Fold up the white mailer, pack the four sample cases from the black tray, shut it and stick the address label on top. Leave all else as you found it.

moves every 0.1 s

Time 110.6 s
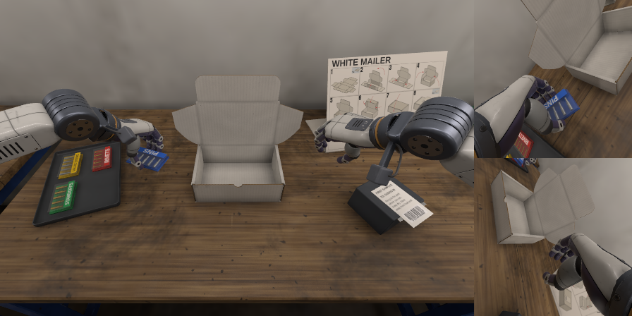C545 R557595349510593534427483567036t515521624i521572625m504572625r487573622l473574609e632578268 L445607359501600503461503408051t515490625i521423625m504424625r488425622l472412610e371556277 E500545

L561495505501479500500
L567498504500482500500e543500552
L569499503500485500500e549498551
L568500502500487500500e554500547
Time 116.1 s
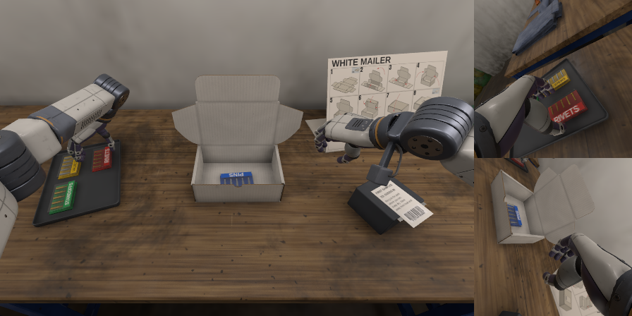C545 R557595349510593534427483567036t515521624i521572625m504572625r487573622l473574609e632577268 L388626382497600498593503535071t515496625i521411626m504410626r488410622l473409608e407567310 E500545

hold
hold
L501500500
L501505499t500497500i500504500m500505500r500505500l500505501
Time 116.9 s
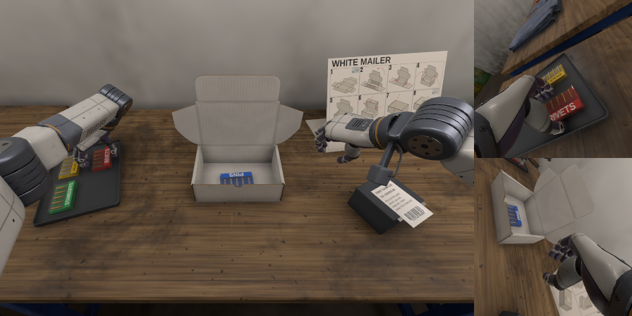C545 R557595349510593534427483567036t515521624i521572625m504572625r487573622l473574609e632577268 L389633382497600499593504536063t515493625i521416626m504416626r488416622l473415609e408570310 E500545

L500505500i500504500m500505500r500505500l500505500
Lt501496500i500505500m500505500r500505500l500504500
Li500505500m500506500r500505500l500504500
Lt500496500i500505500m500506500r500505500l499504500
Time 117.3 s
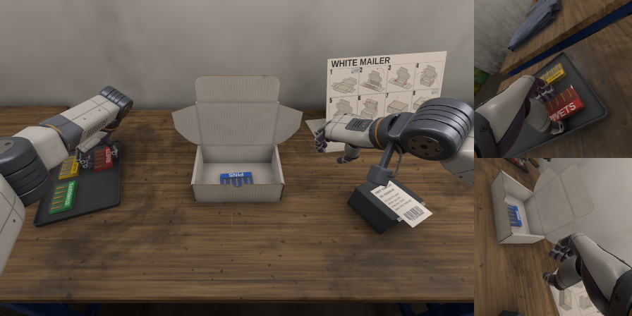C545 R557595349510593534427483567036t515521624i521572625m504572625r487573622l473574609e632577268 L389633382497600500593503536055t515492624i521421626m504422626r488422622l473421609e408570310 E500545

Lt500495500i500506500m500506500r500505500l500504500
Lt500499500i500506500m500500499r500505500l500504500
Lt500496500i500502499m500501499r500501500l500505500
L500502500t501488500i500504499m500502499r500501500
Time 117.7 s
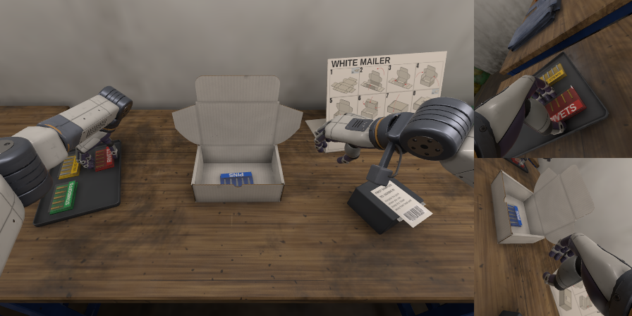C545 R557595349510593534427483567036t515521624i521572625m504572625r487573622l473574609e632577268 L388633382497600500593503536054t515493624i521425626m504425625r488426622l473426609e408570310 E500545

L500498500t501480499i499506499m500505499r500502499
L500489500t501479498i499508499
L500476500i499510499m500506499l500501500
L500472500i500511498m500507499
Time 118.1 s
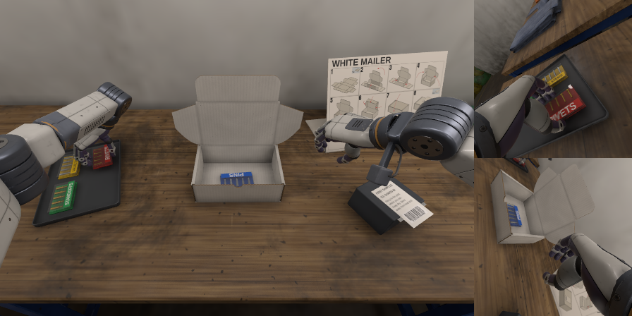C545 R557595349510593534427483567036t515521624i521572625m504572625r487573622l473574609e632577268 L389629382497600499593503536051t516490625i521424626m504425625r488425621l472428609e407568309 E500545

L500483499r500502500
hold
hold
hold
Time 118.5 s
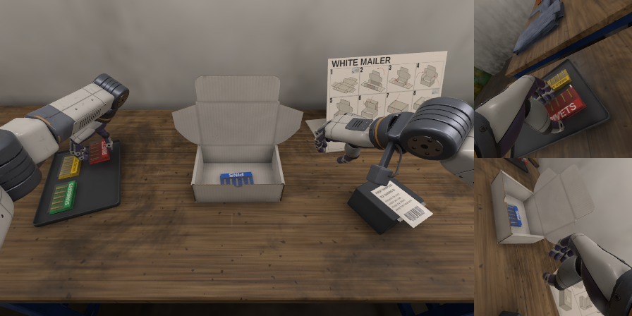C545 R557595349510593534427483567036t515521624i521572625m504572625r487573622l473574609e632577268 L389624382497600499593504536051t515491624i521425626m504425626r488426622l472429609e406566309 E500545

L506480498500504500500
L514463495500509500500
L523466491500516500500t499481498i500510498r500503499
L530484488500522500500e475489485
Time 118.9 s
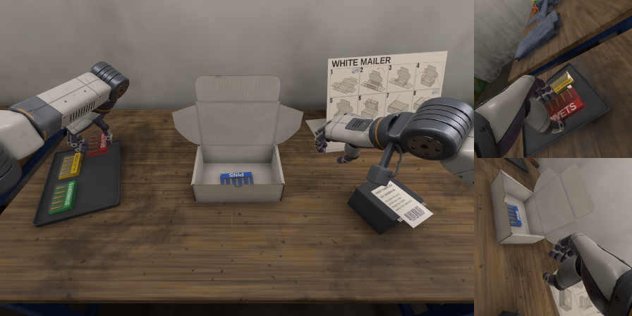C545 R557595349510593534427483567036t515521624i521572625m504572625r487573622l473574609e632577268 L394614380496600500597504525051t515491624i521425625m504425626r488426622l472429609e399562306 E500545

L534493487500525500500
L535495487499525500500
L535495486499524499500
L535495486500524499500
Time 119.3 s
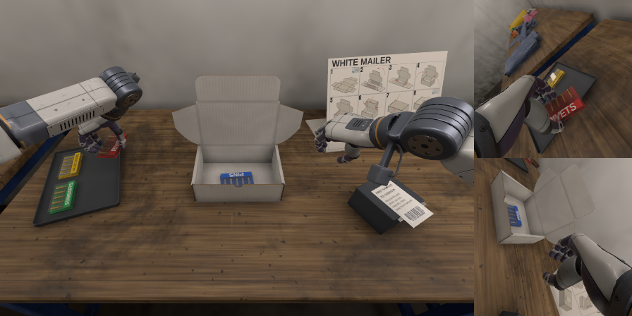C545 R557595349510593534427483567036t515521624i521572625m504572625r487573622l473574609e632577268 L408612374496600500599504490051t515491624i521425625m504425626r487426621l472429609e392559301 E500545

L534495487500524499500
L534495487500524500500
L535495487500525500500
L534495487499524500500e494495495
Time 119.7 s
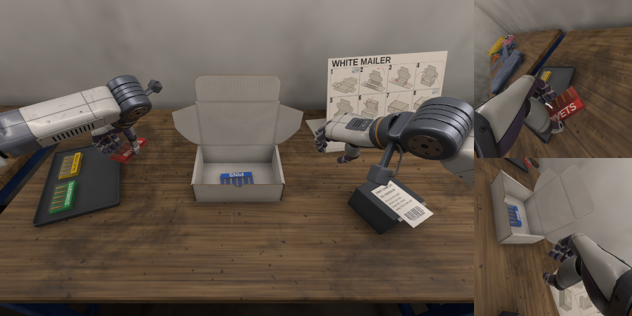C545 R557595349510593534427483567036t515521624i521572625m504572625r487573622l473574609e632577268 L422610369496600502590504456051t515491624i521425625m504425626r487426621l472429609e388559298 E500545

L534494487499524499500e495492496
L535494487500524499500
L536495487500525500500
L538495488500525500500
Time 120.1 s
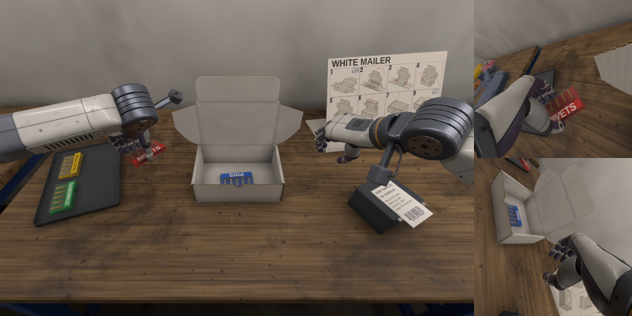C545 R557595349510593534427483567036t515521624i521572625m504572625r487573622l473574609e632577268 L437608364497600503569504428051t515491624i521425625m504425626r487426621l472429609e387557297 E500545

L543496489500524499500
L549497491500524499500e510498509
L558498494500523500500e522498518
L564499498500521500500e529497523
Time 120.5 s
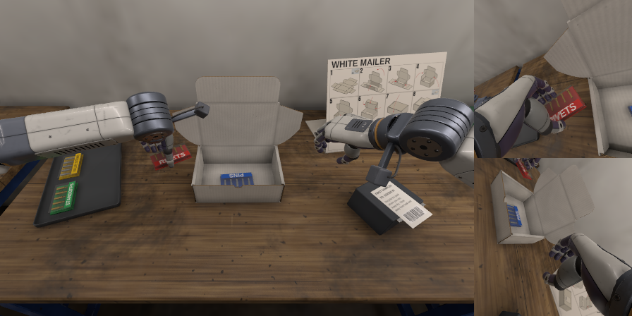C545 R557596349510593534427483567036t515521624i521572625m504572625r487573622l473574609e633578268 L456607360498600504541504409051t515491624i521425625m504425626r487426621l472429609e392557301 E500545

L568501500499520500500t498481498i500509499m500507498r500502500
L567500501500518500500
L568500501500518499500e543500523
L564504501500517499500
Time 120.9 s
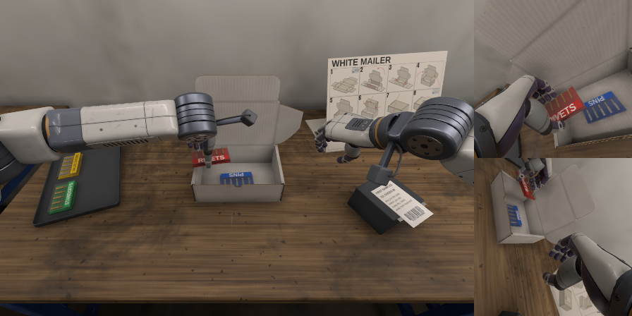C545 R557595349510593534427483567036t515521624i521572625m504572625r487573622l473574609e632577268 L484606360499600504516504401051t514491624i521425626m504425626r487425622l472429609e408556311 E500545

L549519501500513500500
L529537500500508500500
L511549500
L502550500e503526498
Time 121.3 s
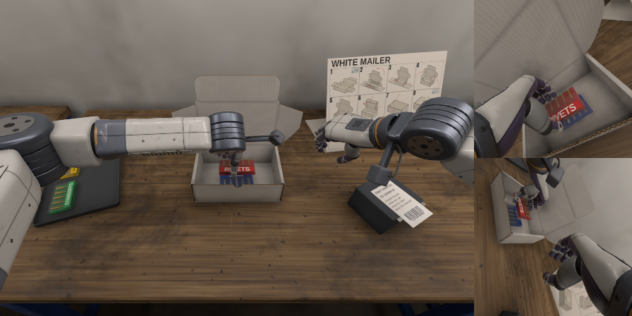C545 R557595349510593534427483567036t515521624i521572625m504572625r487573622l473574609e632577268 L499619361499600503502503400051t513491624i521425626m504425626r487425622l472429609e418564315 E500545

L499538500t501481498e501517498
L500521500
L500509500
L500504500
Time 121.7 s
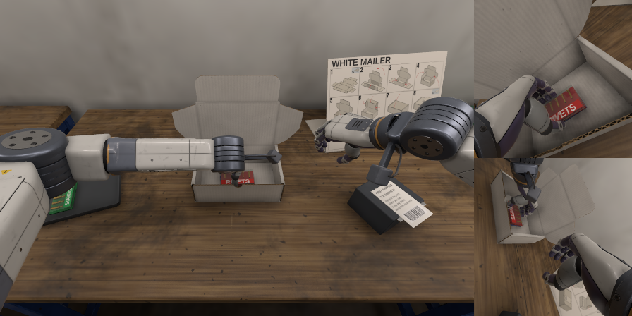C545 R557595349510593534427483567036t515521624i521572625m504572625r487573622l473574609e632577268 L499630361500600503502503400051t514491624i521425626m504425625r487425622l472429609e419569314 E500545

L499502500
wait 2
Lt500490499i500505499m500504499r500501500
Lt499500500i500501500m500501500r500501500
Lt500502500i500498500m500498500r500498500l500498500
Lt500504500i500495500m500495500r500495500l500495500
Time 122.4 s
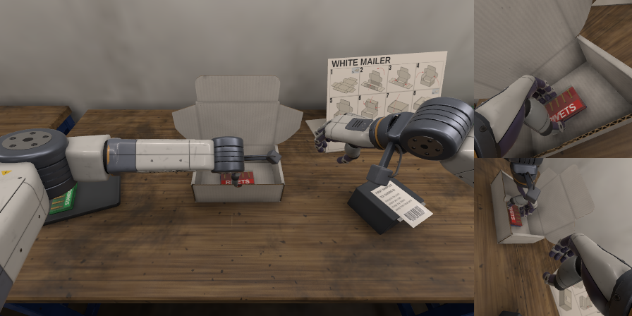C545 R557595349510593534427483567036t515521624i521572625m504572625r487573622l473574609e632577268 L499630361500600503502503400054t514493624i521424626m504425626r487425622l472429609e419569314 E500545

L500500500t500509500i500485500m500486500r500486500l500485500
Lt501508500m500486500r500486500l500482499
Lt501501500i500491500m500491500r500490500
Lt501496500i500498499
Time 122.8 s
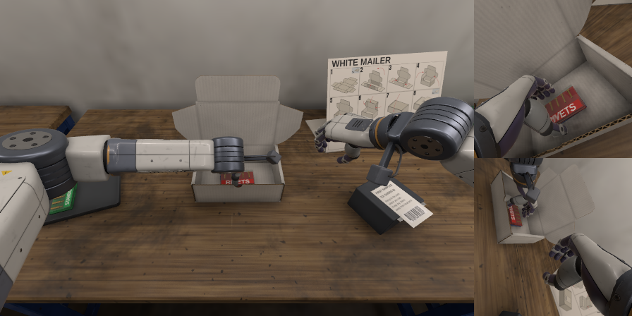C545 R557595349510593534427483567036t515521624i521572625m504572625r487573622l473574609e632577268 L499630361500600503502503400075t514501624i521411626m504411626r487412622l472412609e419569314 E500545

hold
Ll500499500
L500486500
L500462500
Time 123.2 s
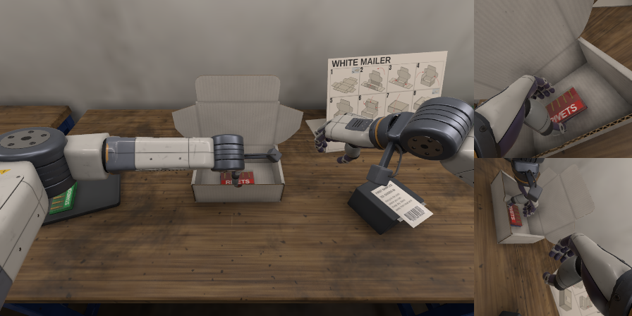C545 R557595349510593534427483567036t515521624i521572625m504572625r487573622l473574609e632577268 L499627361500600503502503400071t515496624i521410625m504411626r487410622l472408608e419568314 E500545

L494445500500502500500e489471500
L485444499500505500500e480467496
L467458499500509500500e462475486
L445478500500515500500e440487471
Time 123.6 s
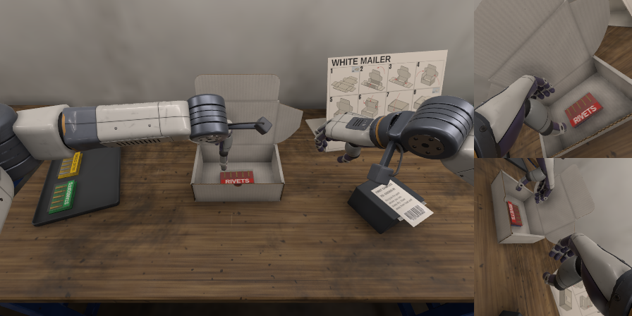C545 R557595349509593534427483567036t515521624i521572625m504572625r487573622l473574609e632578268 L489606361500600504493504400071t515496624i521410625m504411626r487410622l472408608e410557312 E500545

L429494500499519500500e429496458
L425501498499520499500e432500450
L426500497500520499500e440500446
L427501497500520500500e448498445
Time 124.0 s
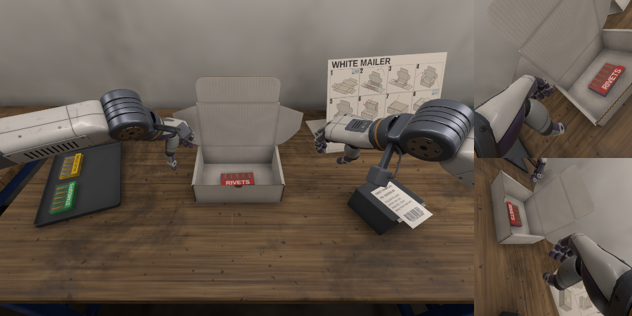C545 R557596349509593534427483566036t515521624i521572625m504572625r487573622l473574609e633577268 L460607360502600503465504406071t515496624i521410625m504411626r487410622l472408608e383556293 E500545

L429503495500521500500e458500446
L430506493500521500500e466501449
L431509490500520500500
L433512487500520500500
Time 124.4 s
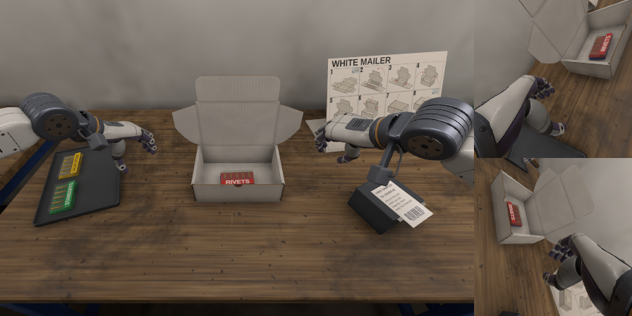C545 R557595349510593534427483566036t515521624i521572625m504572625r487573622l473574609e632577268 L431609356503600503440504420071t515496624i521410625m504411626r487410622l472408608e368556272 E500545

L435512486500520500500
L435513486500521500500
L435514486500521501500
L435513486500521500500
